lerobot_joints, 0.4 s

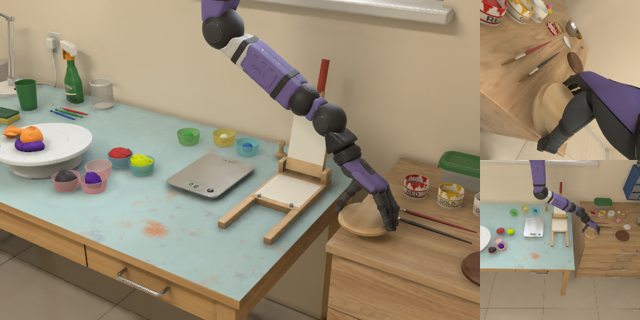R joints -2 -7 73 10 -27 -13, 395 -25 85, 2 -21 -98, 100 6 1, 93, tips 16 -18 119, 22 109 116, 4 110 121, -13 105 119, -28 100 99. Torso joints 534. Base. Camera 735 -1125 773, -47 76 -44, 85 53 1
{"j1.pos": -2.3, "j2.pos": -6.7, "j3.pos": 72.8, "j4.pos": 10.5, "j5.pos": -27.2, "j6.pos": -13.1, "grip.pos": 100, "thumb_x.pos": 16.5, "thumb_y.pos": -18.1, "thumb_z.pos": 118.8, "index_x.pos": 21.5, "index_y.pos": 109.3, "index_z.pos": 116.0, "middle_x.pos": 3.7, "middle_y.pos": 110.3, "middle_z.pos": 121.1, "ring_x.pos": -12.7, "ring_y.pos": 105.2, "ring_z.pos": 119.1, "little_x.pos": -28.2, "little_y.pos": 99.7, "little_z.pos": 99.3, "t1.pos": 534.0, "forward.pos": 0.0, "left.pos": 0.0, "turn_left.pos": 0.0}

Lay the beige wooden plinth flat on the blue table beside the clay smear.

{"j1.pos": -2.3, "j2.pos": -6.9, "j3.pos": 73.6, "j4.pos": 10.6, "j5.pos": -27.7, "j6.pos": -13.2, "grip.pos": 100, "thumb_x.pos": 11.2, "thumb_y.pos": -1.1, "thumb_z.pos": 121.8, "index_x.pos": 20.9, "index_y.pos": 95.7, "index_z.pos": 119.7, "middle_x.pos": 4.7, "middle_y.pos": 96.4, "middle_z.pos": 124.0, "ring_x.pos": -11.8, "ring_y.pos": 100.1, "ring_z.pos": 120.8, "little_x.pos": -28.2, "little_y.pos": 99.7, "little_z.pos": 99.3, "t1.pos": 534.1, "forward.pos": 0.1, "left.pos": 0.0, "turn_left.pos": 0.0}
